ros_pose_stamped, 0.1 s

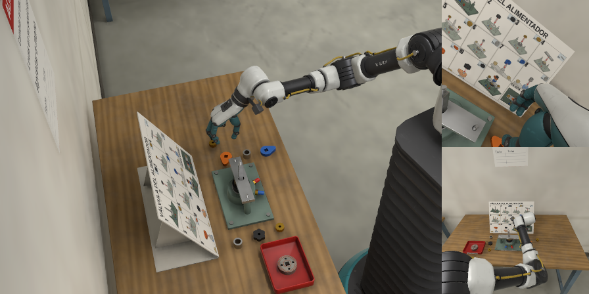R 498 -489 159, 4 6 -100, 97 -26 2, 40, tips 15 19 124, 23 74 126, 6 74 125, -10 40 66, -22 39 60. Base. Camera 1062 681 1562, -28 -61 -74, -88 48 -5
pose: {position: {x: 0.4979, y: -0.4890, z: 0.1594}, orientation: {x: -0.793, y: -0.608, z: -0.035, w: 0.013}}
gripper: {position: 0.0399}
thumb: {thumb_x: 0.0150, thumb_y: 0.0188, thumb_z: 0.1242}
index: {index_x: 0.0232, index_y: 0.0737, index_z: 0.1256}
middle: {middle_x: 0.0061, middle_y: 0.0736, middle_z: 0.1253}
ring: {ring_x: -0.0099, ring_y: 0.0400, ring_z: 0.0661}
little: {little_x: -0.0215, little_y: 0.0391, little_z: 0.0595}
base: {forward: 0.0000, left: 0.0000, turn_left: 0.000}

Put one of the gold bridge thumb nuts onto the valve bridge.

pose: {position: {x: 0.4934, y: -0.5399, z: 0.1356}, orientation: {x: -0.794, y: -0.608, z: -0.023, w: 0.006}}
gripper: {position: 0.0315}
thumb: {thumb_x: 0.0160, thumb_y: 0.0268, thumb_z: 0.1232}
index: {index_x: 0.0232, index_y: 0.0687, index_z: 0.1246}
middle: {middle_x: 0.0061, middle_y: 0.0696, middle_z: 0.1243}
ring: {ring_x: -0.0102, ring_y: 0.0402, ring_z: 0.0654}
little: {little_x: -0.0215, little_y: 0.0391, little_z: 0.0585}
base: {forward: 0.0000, left: 0.0002, turn_left: 0.000}
